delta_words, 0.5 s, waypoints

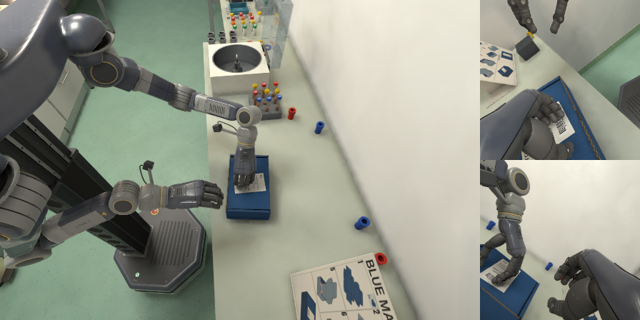R -86 639 303, 58 81 9, 80 -59 11, 29, tips 15 25 125, 21 69 125, 4 69 125, -13 69 121, -27 71 110. L -13 749 444, -11 99 6, 1 -6 100, 41, tips 15 -19 124, 21 -75 125, 4 -74 124, -12 -75 121, -27 -78 109. Base. Camera 838, 0 82 57, 100 0 0

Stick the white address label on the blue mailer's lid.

R open 1t500500500i500499500m500500500l499500500 L up 8 near 14 tipaway 1 open 2t500500500i500500500m500495503r500498501 B500500500
